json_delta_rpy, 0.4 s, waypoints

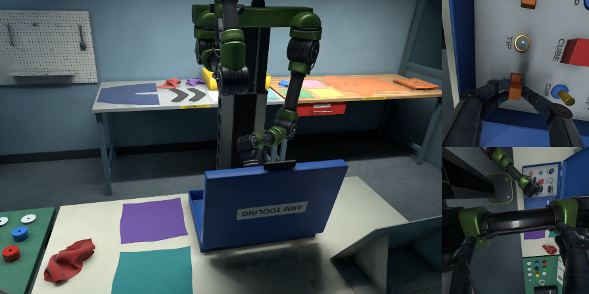R 264 -217 668, 0 0 -100, 100 0 0, 126, tips 0 -75 146, 12 74 147, -12 74 147. L 432 -112 46, -4 -2 -100, 100 7 -4, 14, tips 0 16 145, 12 -16 146, -12 -15 147. Base. Camera 1546 -503 864, -87 21 -44, 21 98 3

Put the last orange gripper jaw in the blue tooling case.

{"right": {"rotation": {"roll": -0.1, "pitch": 0.0, "yaw": 0.0}}, "left": {"position": {"x": 0.0, "y": 0.0, "z": 0.1}, "grip": 0.25, "thumb": {"thumb_x": 0.0, "thumb_y": 10.5, "thumb_z": 0.0}, "index": {"index_x": 0.0, "index_y": -9.5, "index_z": 0.0}, "middle": {"middle_x": 0.0, "middle_y": -10.5, "middle_z": 0.0}}, "base": {"forward": 0.0, "left": -0.1, "turn_left": 0.0}}
